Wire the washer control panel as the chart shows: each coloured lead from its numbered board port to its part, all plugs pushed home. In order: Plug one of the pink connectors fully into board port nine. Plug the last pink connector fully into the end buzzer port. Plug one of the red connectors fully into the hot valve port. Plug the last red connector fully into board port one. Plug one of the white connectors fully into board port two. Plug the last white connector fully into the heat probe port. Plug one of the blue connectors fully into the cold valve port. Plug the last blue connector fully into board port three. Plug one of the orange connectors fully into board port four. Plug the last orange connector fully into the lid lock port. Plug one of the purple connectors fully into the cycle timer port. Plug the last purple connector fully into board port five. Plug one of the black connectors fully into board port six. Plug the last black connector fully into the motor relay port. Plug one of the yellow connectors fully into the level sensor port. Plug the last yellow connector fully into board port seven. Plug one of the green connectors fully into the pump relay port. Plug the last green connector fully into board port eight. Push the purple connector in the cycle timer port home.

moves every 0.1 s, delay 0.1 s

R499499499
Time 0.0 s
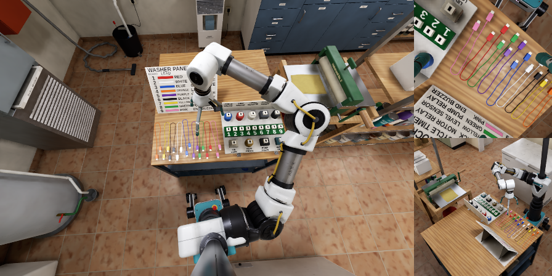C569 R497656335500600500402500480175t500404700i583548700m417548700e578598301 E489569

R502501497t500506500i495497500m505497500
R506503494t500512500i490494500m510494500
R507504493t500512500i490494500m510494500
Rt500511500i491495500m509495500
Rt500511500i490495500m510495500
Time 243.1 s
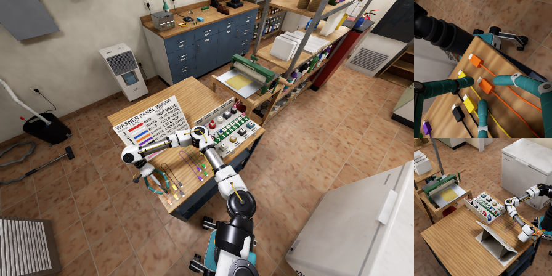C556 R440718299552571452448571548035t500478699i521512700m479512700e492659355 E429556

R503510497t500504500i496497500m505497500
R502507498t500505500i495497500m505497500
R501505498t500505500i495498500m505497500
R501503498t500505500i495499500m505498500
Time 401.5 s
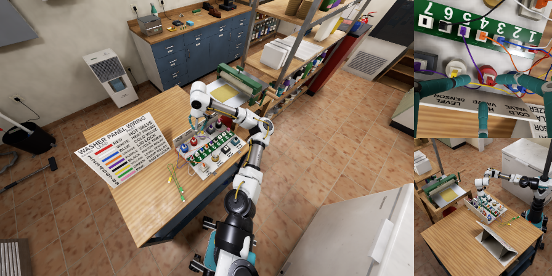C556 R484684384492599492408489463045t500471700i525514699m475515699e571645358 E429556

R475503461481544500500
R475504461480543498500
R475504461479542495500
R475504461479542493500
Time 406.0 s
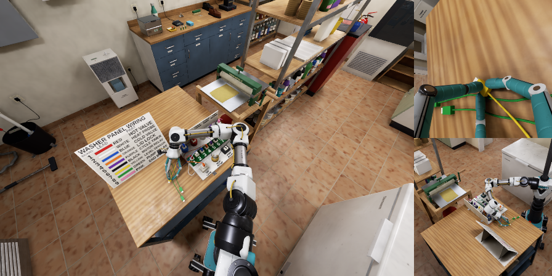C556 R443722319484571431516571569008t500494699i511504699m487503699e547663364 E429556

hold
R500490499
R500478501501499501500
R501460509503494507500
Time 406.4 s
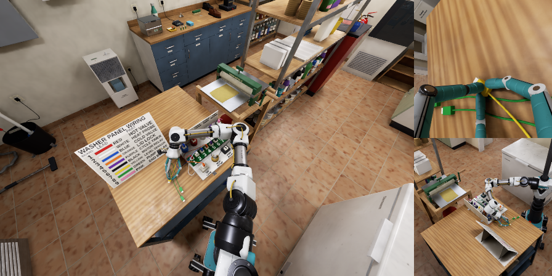C556 R443722319484570431516571569007t500495698i511504699m487503699e547663364 E429556

R502445519506488515500
R503434531509482523500
R504429539512477529500
R504426543513474531500
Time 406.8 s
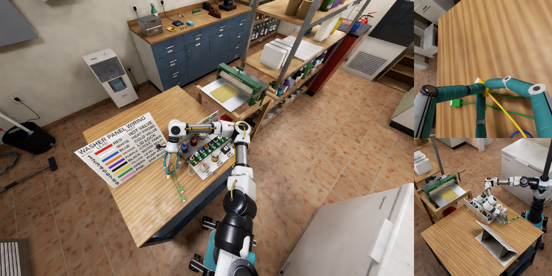C556 R443707324481572433500568573005t500498697i511504699m487503699e549660364 E429556

R504425545515472532500
R504425545516471531500
R505425545517471531500e479497503
R509428545517471530500e477495503
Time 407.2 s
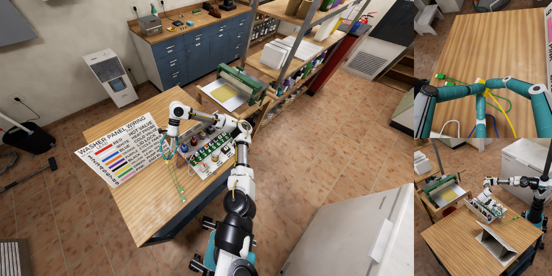C556 R444685339475574438457549576005t500498697i511504699m487503699e548657364 E429556

R515433544518470530500e480495502
R525442543519469529500e488494501
R536453541520468529500
R549466539521468528500
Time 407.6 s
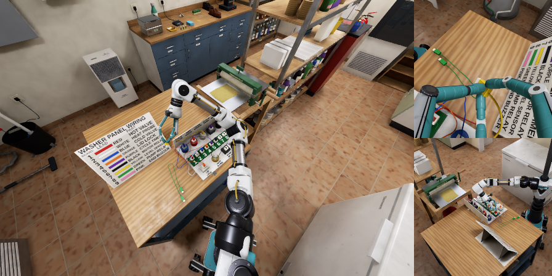C556 R447663354469576443423516562005t500498697i511504699m487503699e542656365 E429556

R560478537522468527500
R571490533522469525500
R578499530522469523500
R581506527522470522500e578471474
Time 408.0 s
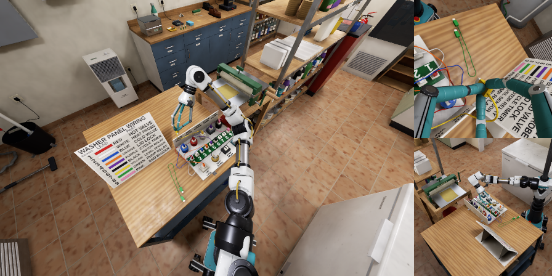C556 R464655367464578449408478532005t500498697i511504699m487503699e553652363 E429556

R582509526521470521500e573473469
R582511525521470520500e564481468
R583513526521471518500e556483467
R580518525521472517500e549486468
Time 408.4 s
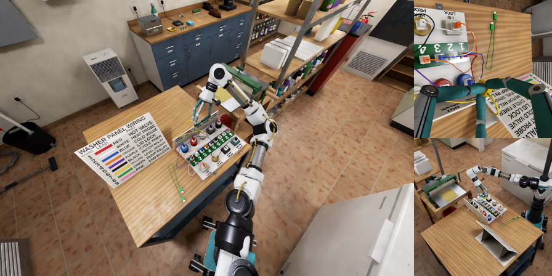C556 R489658377461580455412453494005t500498697i511504699m487503699e577642354 E429556

R576525525520473515500e543485468
R567537523518476513500e535491473
R557548522515480510500
R542559519510486507500
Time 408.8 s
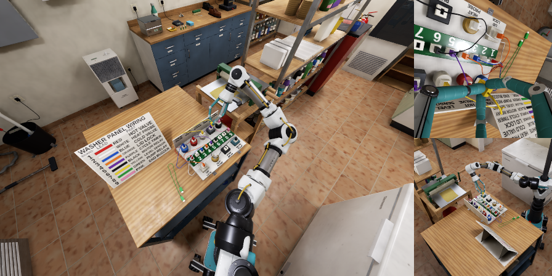C556 R512665386458582460428444459005t500498697i511504699m487503699e593638344 E429556

R528566516507492504500
R518570513504496501500
R512569510
R509560508
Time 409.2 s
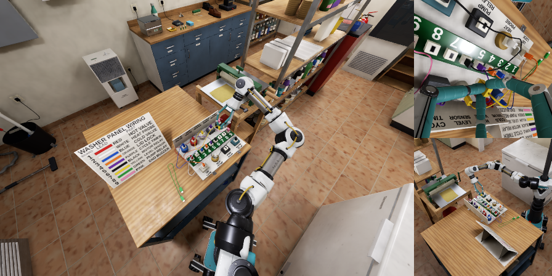C556 R523685392457582462438443446005t500498697i511504699m487503699e599641339 E429556

R506547506
R504529503
R502514501
hold
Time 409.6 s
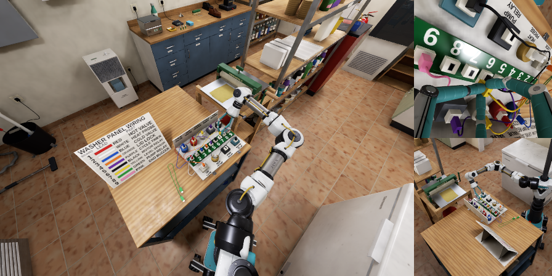C556 R525703395458583463438444445005t500498697i511504699m487503699e599643339 E429556

hold
hold
R501503499500499502500
R502508499499498504500
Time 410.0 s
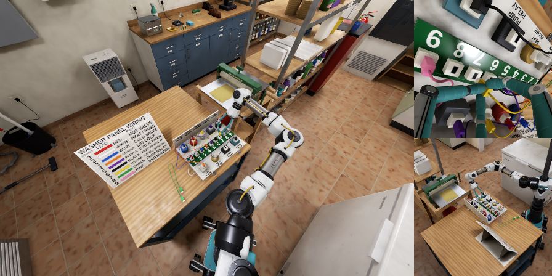C556 R526704395458583463438444445005t500498697i511504699m487503699e599643339 E429556

R502510499499498504500
R501508499499498504500
R500505498
R499503497499500502500
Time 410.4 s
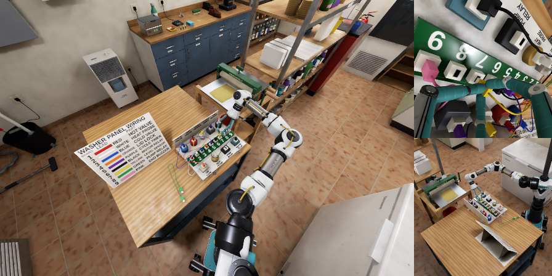C556 R526707395456581461441441444005t500498697i511504699m487503699e599644339 E429556

R500503497499500501500
R500503498499500501500
R501502499499500501500
hold
